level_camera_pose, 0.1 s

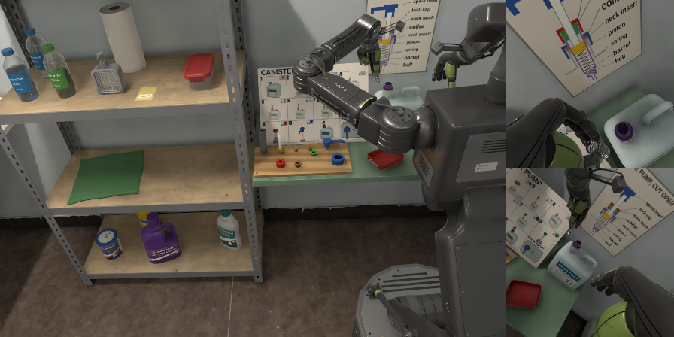R 514 663 1096, 0 100 0, -4 0 100, 96, tips 15 -12 123, 21 106 124, 4 106 125, -13 107 122, -28 104 102. L 385 746 1370, 19 97 -16, -11 -14 -98, 12, tips 14 -33 124, 24 -59 125, 6 -61 125, -11 -42 56, -22 -42 51. Base. Camera 1742, -6 65 76, 100 9 0
R628666524500600500496500600096t500500500i500500500m500500500r500500500l500500500 L596686593519597484489486402012t500500500i500500500m500500500r500500500l500500500 B500500500

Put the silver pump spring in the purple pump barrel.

R628666524499600500496500600096 L606686596522596484493485401000t501492498i500503499m500505498l500500501
